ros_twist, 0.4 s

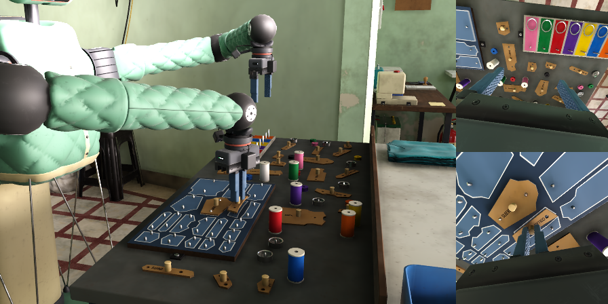R 737 -63 847, 0 0 -100, 32 95 0, 11. L 643 354 1028, 0 0 -100, 0 100 0, 110. Camera 1153 -1034 1250, -40 88 -27, 91 41 -1

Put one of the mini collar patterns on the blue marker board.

right_twist: {linear: {x: 0.000, y: 0.001, z: -0.026}, angular: {x: 0.02, y: 0.01, z: 0.00}}
right_gripper: {position: 0.026}
left_twist: {linear: {x: 0.000, y: 0.000, z: 0.000}, angular: {x: 0.00, y: 0.00, z: 0.00}}
left_gripper: {position: 0.110}
